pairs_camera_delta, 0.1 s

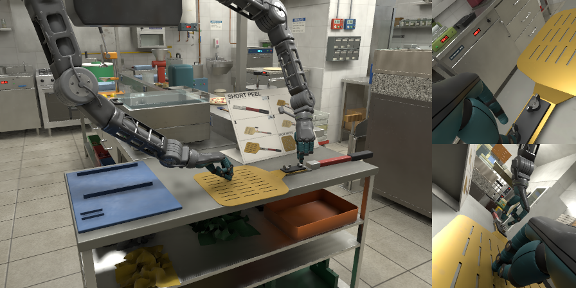R 37 119 1188, 55 78 30, 79 -60 12, 0, tips 15 51 122, 25 53 126, 6 54 126, -10 41 62. L 315 51 1253, 0 95 31, 4 -31 95, 9, tips 15 -30 124, 15 -65 126, 7 -43 74, -10 -40 66. Base. Camera 484, -1 -95 -30

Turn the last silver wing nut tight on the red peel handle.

R: position x=-5 y=+10 z=+2 rotation rx=-0.5 ry=-0.4 rz=+1.0 thumb thumb_x=+0 thumb_y=-2 thumb_z=+0 index index_x=-2 index_y=-7 index_z=-2 middle middle_x=+0 middle_y=-6 middle_z=-3 ring ring_x=+0 ring_y=+0 ring_z=+0 | L: position x=+0 y=+5 z=+3 rotation rx=+0.0 ry=-0.5 rz=-0.2 thumb thumb_x=+0 thumb_y=+0 thumb_z=+0 index index_x=+0 index_y=+0 index_z=+0 middle middle_x=+0 middle_y=+0 middle_z=+0 ring ring_x=+0 ring_y=+0 ring_z=-1 | base forward=+0 left=+0 turn_left=+0.0
